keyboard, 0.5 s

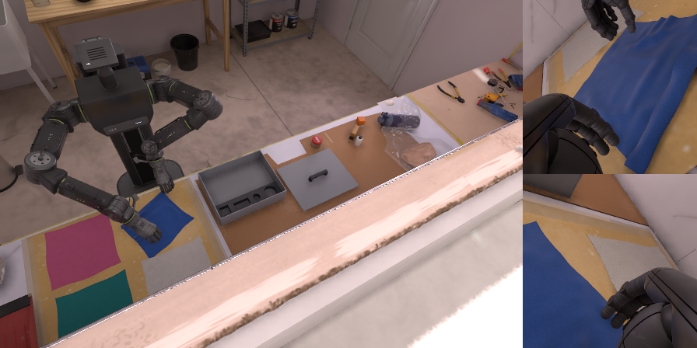R -354 1205 506, 3 100 3, 91 -2 -42, 35, tips 12 16 104, 18 63 105, 3 63 105, -10 63 102, -23 65 92. L -356 1210 727, -3 100 -3, -48 1 88, 32, tips 13 -17 104, 18 -62 106, 3 -61 105, -11 -62 102, -23 -64 92. Base. Camera 1248, 6 83 56, 100 -7 0

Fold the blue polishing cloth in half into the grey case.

R> a44 r6 w19 i1 e6 x2 thumb 1 3 0 index 0 -1 0 middle 0 -2 0 little 0 -1 0 L> a7 r5 s4 q10 j1
